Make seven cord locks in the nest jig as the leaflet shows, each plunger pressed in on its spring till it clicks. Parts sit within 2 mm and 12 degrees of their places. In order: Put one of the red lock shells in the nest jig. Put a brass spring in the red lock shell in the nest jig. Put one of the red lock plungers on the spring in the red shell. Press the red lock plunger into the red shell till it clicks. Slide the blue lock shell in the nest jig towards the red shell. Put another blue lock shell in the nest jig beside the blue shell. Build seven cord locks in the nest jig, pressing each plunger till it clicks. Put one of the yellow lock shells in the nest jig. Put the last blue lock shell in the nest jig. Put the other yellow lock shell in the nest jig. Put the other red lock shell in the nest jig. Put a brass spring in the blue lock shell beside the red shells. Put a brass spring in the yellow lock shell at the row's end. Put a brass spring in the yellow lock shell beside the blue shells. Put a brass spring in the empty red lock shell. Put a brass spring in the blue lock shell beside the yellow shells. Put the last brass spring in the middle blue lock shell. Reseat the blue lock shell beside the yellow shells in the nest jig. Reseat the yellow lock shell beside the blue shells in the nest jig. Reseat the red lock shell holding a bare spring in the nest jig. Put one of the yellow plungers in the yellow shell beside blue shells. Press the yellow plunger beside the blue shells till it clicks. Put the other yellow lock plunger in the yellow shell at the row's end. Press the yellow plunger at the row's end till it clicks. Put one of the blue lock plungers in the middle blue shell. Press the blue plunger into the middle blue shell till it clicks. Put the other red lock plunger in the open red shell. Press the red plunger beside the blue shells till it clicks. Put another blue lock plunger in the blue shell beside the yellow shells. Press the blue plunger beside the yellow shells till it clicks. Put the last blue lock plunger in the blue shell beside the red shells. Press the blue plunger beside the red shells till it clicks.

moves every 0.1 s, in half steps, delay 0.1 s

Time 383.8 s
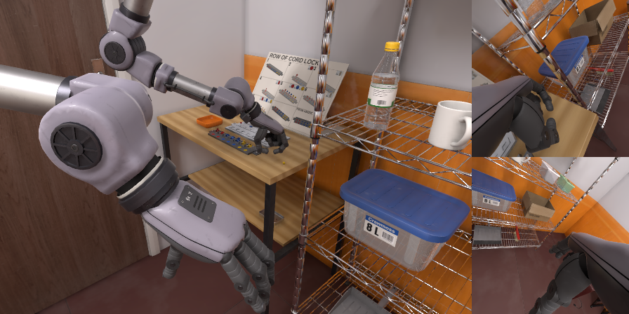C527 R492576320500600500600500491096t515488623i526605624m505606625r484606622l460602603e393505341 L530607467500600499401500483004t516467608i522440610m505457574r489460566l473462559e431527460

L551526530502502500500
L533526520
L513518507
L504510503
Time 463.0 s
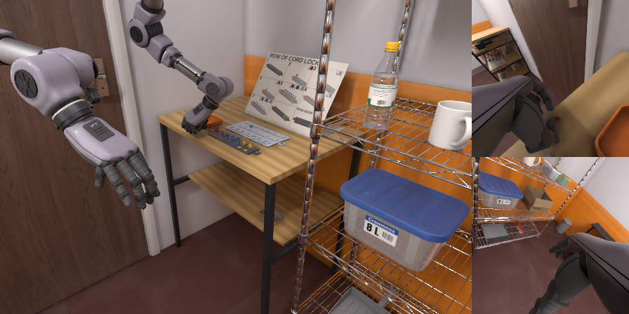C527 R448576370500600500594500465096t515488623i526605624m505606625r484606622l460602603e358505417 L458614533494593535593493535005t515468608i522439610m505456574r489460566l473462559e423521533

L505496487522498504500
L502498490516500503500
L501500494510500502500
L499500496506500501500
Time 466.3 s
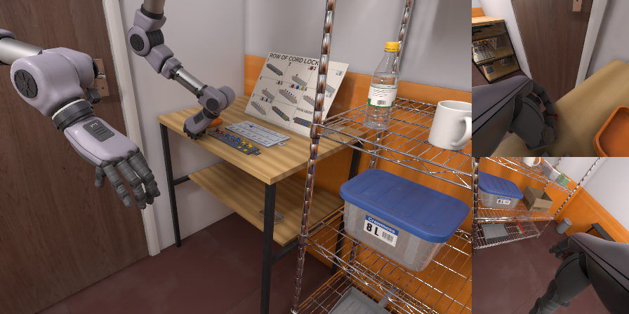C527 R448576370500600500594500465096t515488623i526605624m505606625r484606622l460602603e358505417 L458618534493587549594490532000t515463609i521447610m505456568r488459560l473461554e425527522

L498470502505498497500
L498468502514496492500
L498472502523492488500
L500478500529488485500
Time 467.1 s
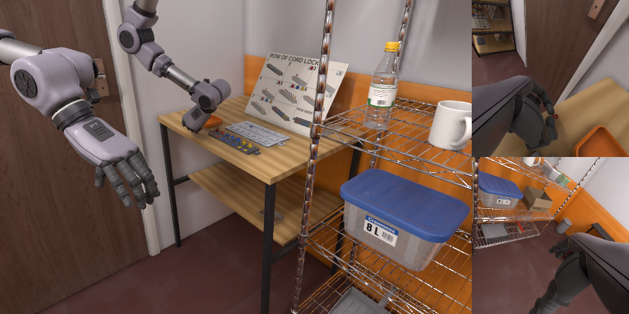C527 R448575370500600500594500465096t515488623i526605624m505606625r484606622l460602603e358505417 L458608536498569572587466535000t515463609i521447610m505456568r488459560l473461554e418525517

L497494504530490479500
L497494504531490477500
L499494504531490475500
L499496504529490475500
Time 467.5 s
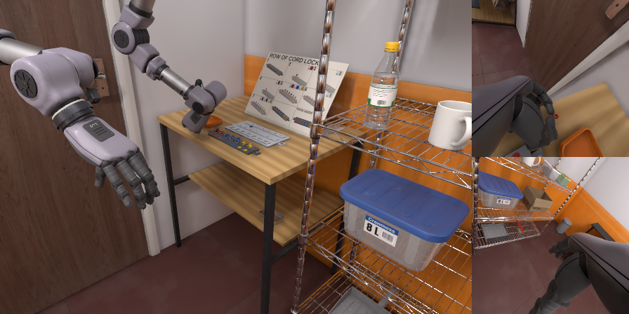C527 R448576370500600500594500465096t515488623i526605624m505606625r484606622l460602603e358505417 L458606537501552585577445532000t515463609i521447610m505456568r488459560l473461554e416524512

L501496504527492475500
L501496504527492475500
L499498506526492472500
L501498506526494472500
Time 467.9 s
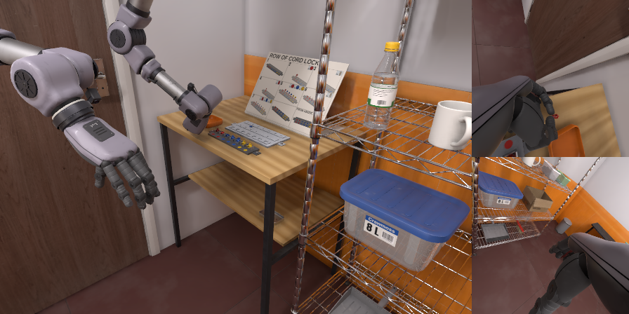C527 R448576370500600500594500465096t515488623i526605624m505606625r484606622l460602603e358505417 L458604539503533594563426524000t515463609i521447610m505456568r488459560l473461554e414524507

L501498504524494472500
L502498502524494470500
L501498504522496468500
L501498506520496467500
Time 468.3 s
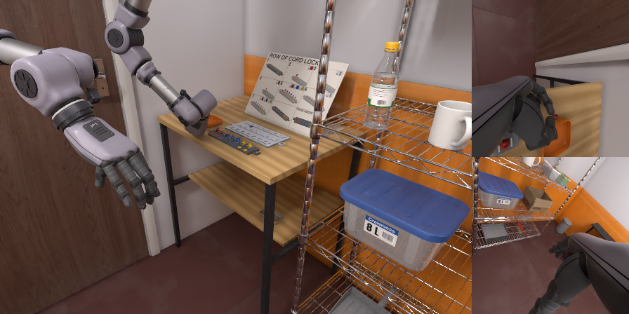C527 R448576370500600500594500465096t515488623i526605624m505606625r484606622l460602603e358505417 L458603540504515599544411512000t515463609i521447610m505456568r488459560l473461554e413524505

L501498506520496467500
L503500505518498467500
L504500503517500465500
L504498503517500465500
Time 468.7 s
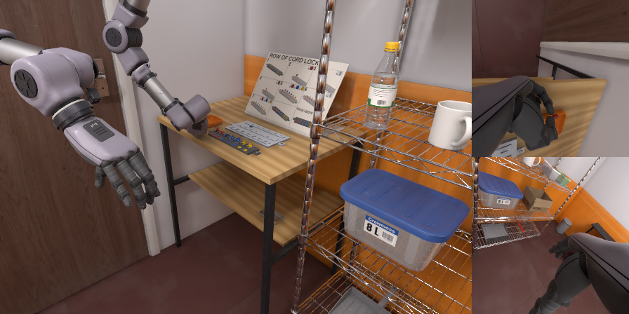C527 R448576370500600500594500465096t515488623i526605624m505606625r484606622l460602603e358505417 L459602541503501600522402500000t515463609i521447610m505456568r488459560l473461554e412523504

L505498505515500464500
L507498503513502464500
L506498503513502464500
L504498503511504463500
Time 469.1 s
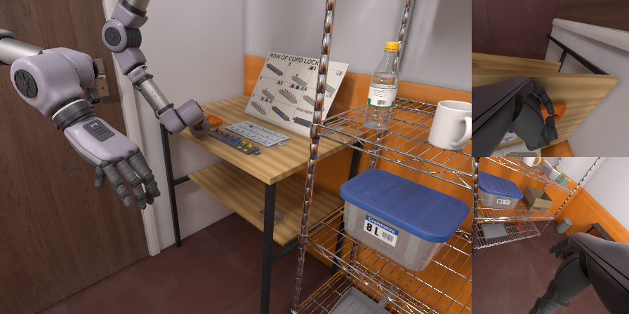C527 R448576370500600500594500465096t515488623i526605624m505606625r484606622l460602603e358505417 L460602542502489599495401489000t515463609i521447610m505456568r488459560l473461554e412523504

L506498501509506463500
L506498501507506463500
L506500501504506470500
hold
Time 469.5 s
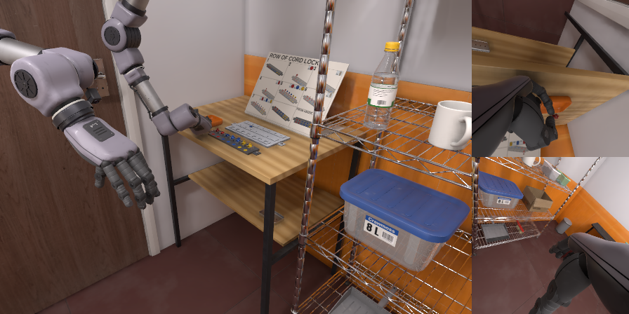C527 R448576370500600500594500465096t515488623i526605624m505606625r484606622l460602603e358505417 L461601542502483599469406484000t515463609i521447610m505456568r488459560l473461554e411522504

hold
hold
L504498499501504486500
L506498499502508470500
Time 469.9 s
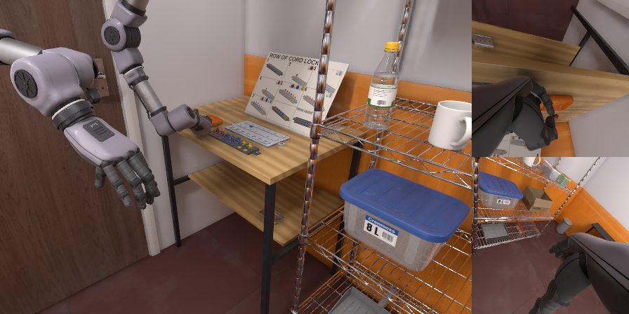C527 R448576370500600500594500465096t515488623i526605624m505606625r484606622l460602603e358505417 L462601542502483598465408485000t515463609i521447610m505456568r488459560l473461554e411522505

L506498499501510462500
L509498498499510463500
L511498498497512463500
L511498498495514464500
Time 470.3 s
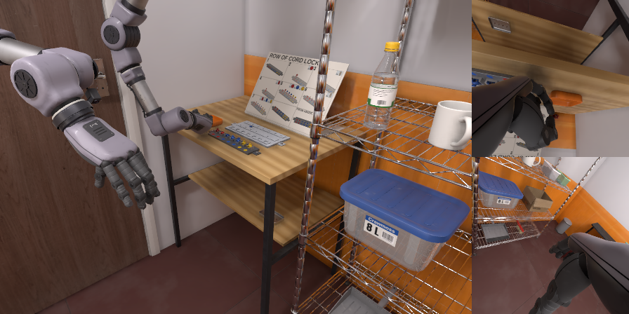C527 R448576370500600500594500465096t515488623i526605624m505606625r484606622l460602603e358505417 L463600541504482598441420488000t515463609i521447610m505456568r488459560l473461554e410521506

L511496496494516466500
L511496494492516466500
L511498494488518467500
L513498494486518469500
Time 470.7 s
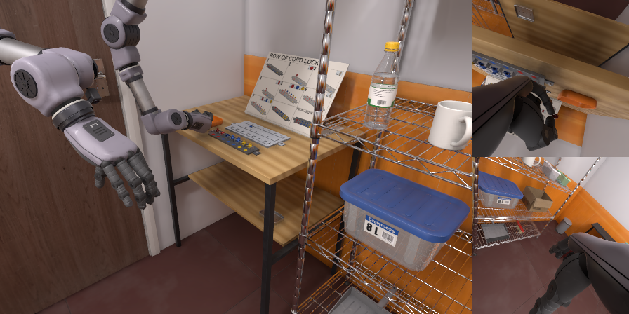C527 R448576370500600500594500465096t515488623i526605624m505606625r484606622l460602603e358505417 L466600540511485598422438499000t515463609i521447610m505456568r488459560l473461554e409520509

L513498494485518471500
L514496490483520470500
L514496490481522472500
L516498491478522476500
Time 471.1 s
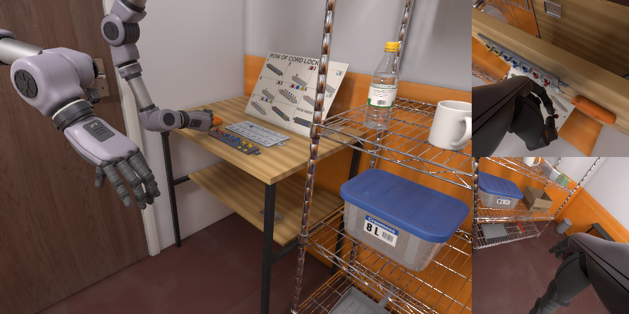C527 R448576370500600500594500465096t515488623i526605624m505606625r484606622l460602603e358505417 L469600538522494597412457517000t515463609i521447610m505456568r488459560l473461554e408519513

L518498491478522477500
L516498489475522479500
L516498489473524483500
L519498487472524487500
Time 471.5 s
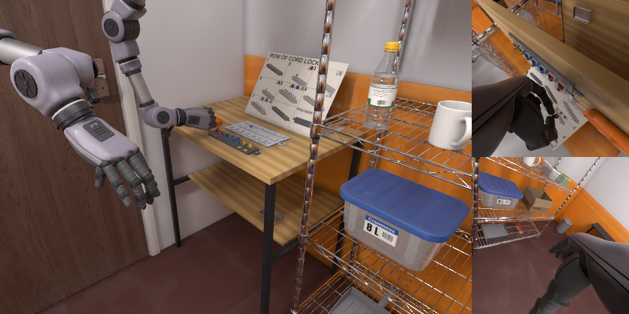C527 R448576370500600500594500465096t515488623i526605624m505606625r484606622l460602603e358505417 L473600536537505593410475537000t515463609i521447610m505456568r488459560l473461554e407516518

L521496488472524489500
L521498488469522490500
L521498488469522494500
L521498488468522498500
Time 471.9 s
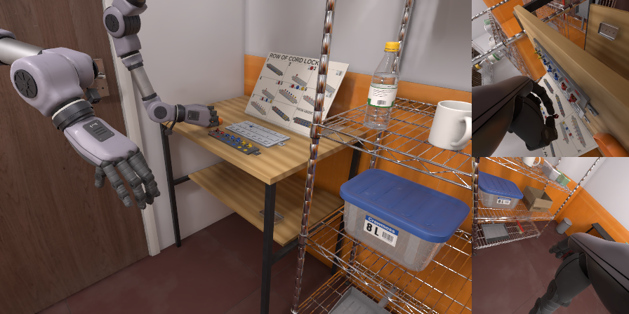C527 R448576370500600500594500465096t515488623i526605624m505606625r484606622l460602603e358505417 L478600533552521583417492555000t515463609i521447610m505456568r488459560l473461554e407513525

L523498488467522500500
L523500486467520502500
L523502486469518504500
L521502488472516507500
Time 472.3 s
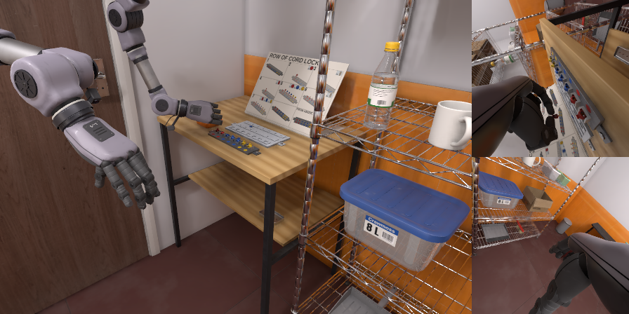C527 R448576370500600500594500465096t515488623i526605624m505606625r484606622l460602603e358505417 L483600529563539567425506566000t515463609i521447610m505456568r488459560l473461554e407509533

L516504493478512506500
L513504494483508505500
L507506495491504504500
L503504496496502501500
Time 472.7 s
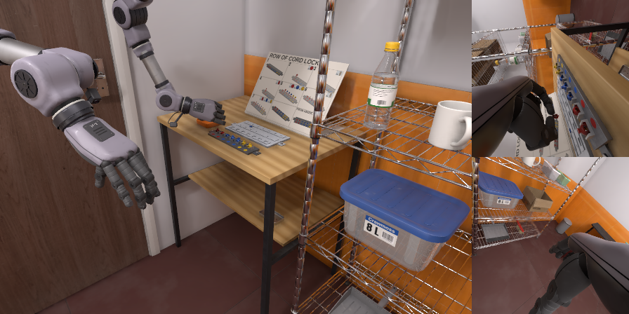C527 R448576370500600500594500465096t515488623i526605624m505606625r484606622l460602603e358505417 L486602527566550556430513570000t515463609i521447610m505456568r488459560l473461554e410507539

hold
hold
hold
L502510500500490500500
L502518500500482500500
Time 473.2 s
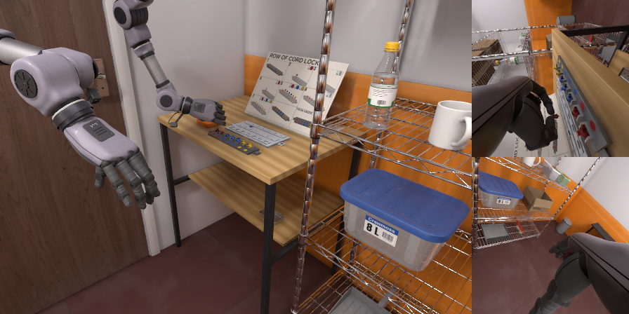C527 R448576370500600500594500465096t515488623i526605624m505606625r484606622l460602603e358505417 L486602527566551555430513571000t515463609i521447610m505456568r488459560l473461554e410507540

L502522498500476500500
L500520498500478500500
L500518498500486500500
L500514500
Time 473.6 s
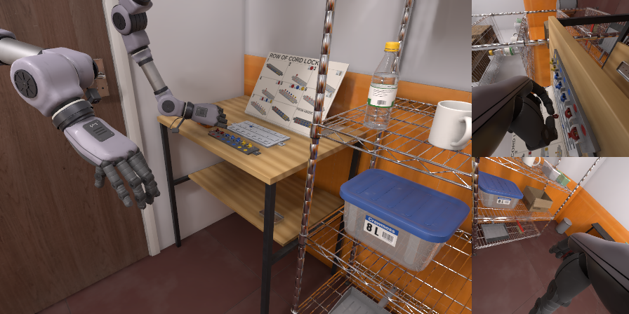C527 R448576370500600500594500465096t515488623i526605624m505606625r484606622l460602603e358505417 L486606527557551564421514560000t515463609i521447610m505456568r488459560l473461554e410512533

L502510502
L500506500
L500504500
L500502500500498502500
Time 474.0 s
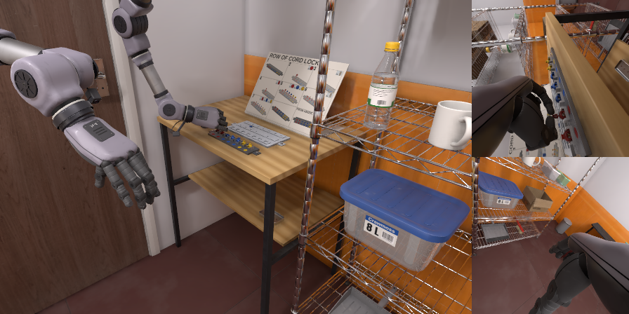C527 R448576370500600500594500465096t515488623i526605624m505606625r484606622l460602603e358505417 L486609527556551565420514558000t515463609i521447610m505456568r488459560l473461554e411514531

hold
L500500498500500500500
hold
L500500500
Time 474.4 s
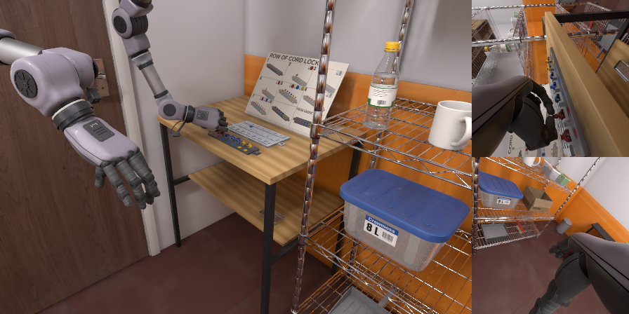C527 R448576370500600500594500465096t515488623i526605624m505606625r484606622l460602603e358505417 L486609527555551566419513558000t515463609i521447610m505456568r488459560l473461554e411514531

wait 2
L500502500
L500504500
L500506500
hold
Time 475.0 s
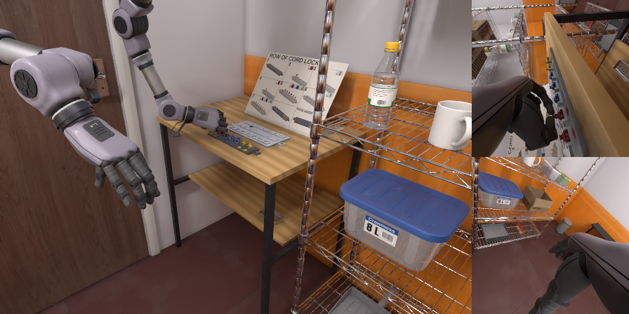C527 R448576370500600500594500465096t515488623i526605624m505606625r484606622l460602603e358505417 L486609527555551566419513558000t515463609i521447610m505456568r488459560l473461554e411514531

L500504500t502497499i500503499
Lt501499500i500501500
Lt500501500i500499500
hold
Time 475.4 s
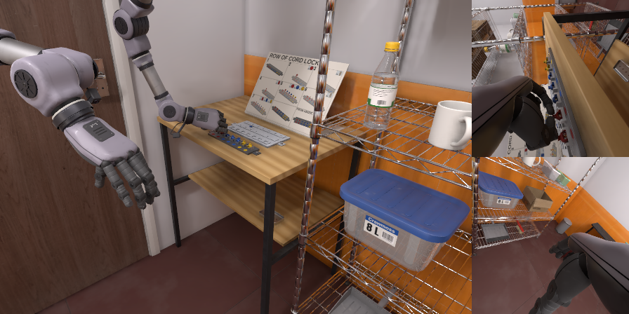C527 R448576370500600500594500465096t515488623i526605624m505606625r484606622l460602603e358505417 L487610527555551566419513558000t515463609i521447610m505456568r488459560l473461554e412515530

Lt499502500i500498500
Lt500504500i501495500m500500502r500501502l500501502
Li500495500m500500504r500501504l500501503
Lt500501499m500500505r500501505l500501504
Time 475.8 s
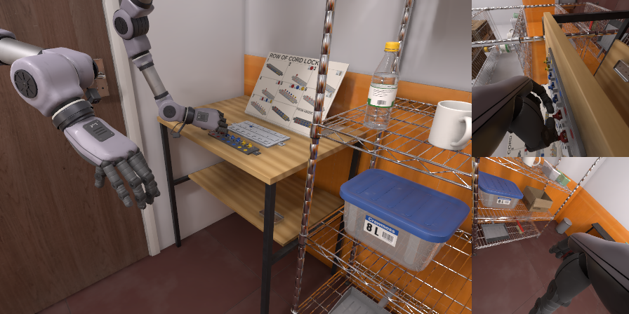C527 R448576370500600500594500465096t515488623i526605624m505606625r484606622l460602603e358505417 L486610527555551566419513558001t515466609i522443610m505456569r489459561l473462555e412515530

Lt500500499
Lm500500502r500500502l500500502
Lm500500501
Li500500499
Lm500500501
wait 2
L500488500
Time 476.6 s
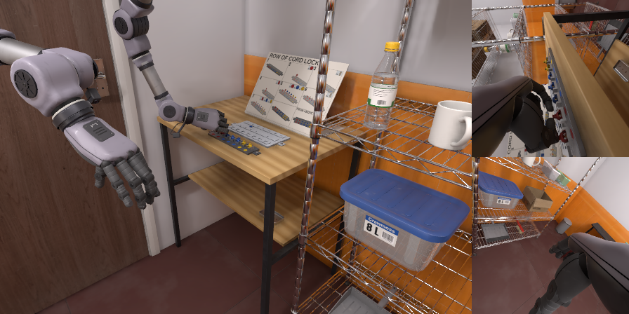C527 R448576370500600500594500465096t515488623i526605624m505606625r484606622l460602603e358505417 L486610527555551566419513558003t515467608i522441609m505456574r489460566l473462559e412515531

L500474500496496499500
L498466500486486501500
L498466498475474501500
L500470498465464502500
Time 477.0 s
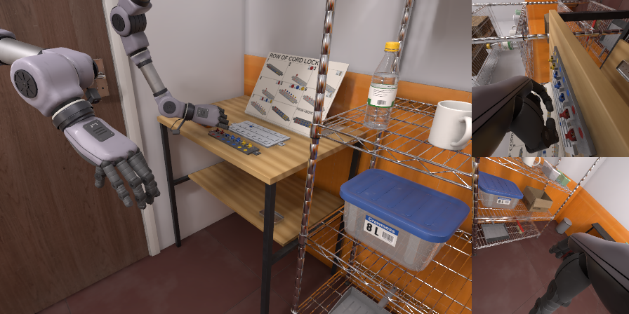C527 R448576370500600500594500465096t515488623i526605624m505606625r484606622l460602603e358505417 L486606527552554566417515554003t515467608i522441609m505456574r489460566l473462559e409512531

L500478498461458503500
L498482500457456504500
L496488499457456502500
L498492502459456502500
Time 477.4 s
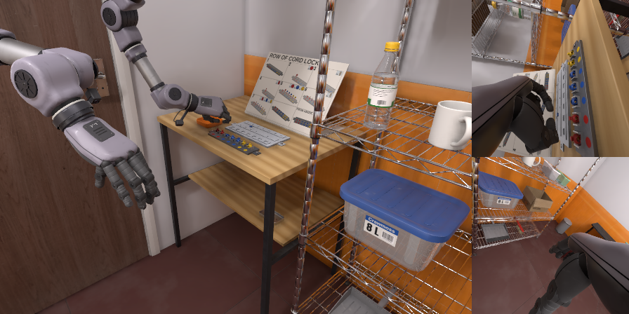C527 R448576370500600500594500465096t515488623i526605624m505606625r484606622l460602603e358505417 L485602527532573560405524522003t515467608i522441609m505456574r489460566l473462559e403508529

L498494502457454502500
L498498502459456502500
L498500502458456504500
L497504504458456504500
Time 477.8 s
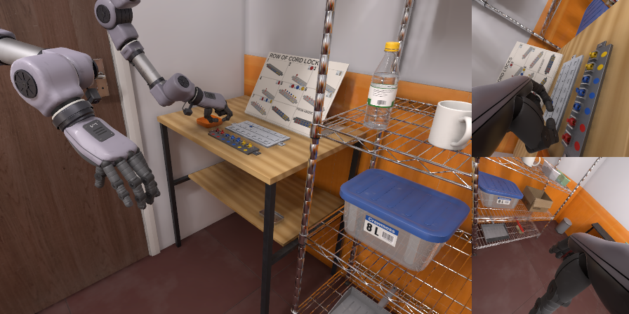C527 R448576370500600500594500465096t515488623i526605624m505606625r484606622l460602603e358505417 L484601527514590541404522483003t515467608i522441609m505456574r489460566l473462559e400506525

L497508504457454502500
L495514503461458503500
L498518502467464504500
L497524504475472503500
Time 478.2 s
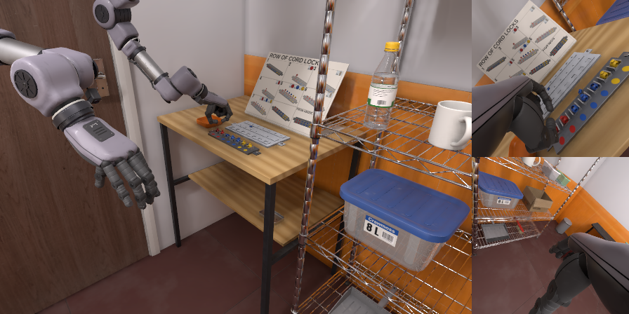C527 R448576370500600500594500465096t515488623i526605624m505606625r484606622l460602603e358505417 L483603526502599514414509449003t515467608i522441609m505456574r489460566l473462559e400507524

L500526502482480501500
L498518502490490500500
L498510500
hold
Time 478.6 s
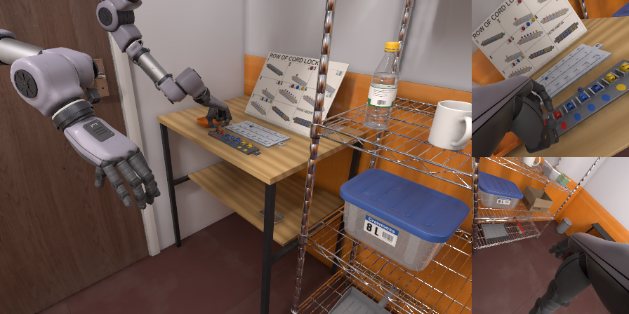C527 R448576370500600500594500465096t515488623i526605624m505606625r484606622l460602603e358505417 L482608526500600500423500436003t515467608i522441609m505456574r489460566l473462559e402508525

hold
hold
L500508502
L500516502
